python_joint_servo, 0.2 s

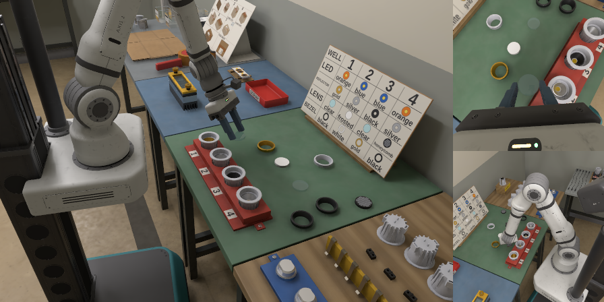R joints -23 23 140 -83 28 145, 454 58 99, 38 -34 -86, -68 -74 0, 45. Torso joints 490. Base. Camera 208 -900 727, 18 80 -58, 98 -22 1
arm.servo_j([-0.408, 0.405, 2.436, -1.456, 0.484, 2.534])
arm.gripper.move(0.045)
torso.move(0.490)
base.move(0.000, 0.000, 0.000)

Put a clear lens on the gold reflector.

arm.servo_j([-0.568, 0.397, 2.480, -1.284, 0.550, 2.636])
arm.gripper.move(0.041)
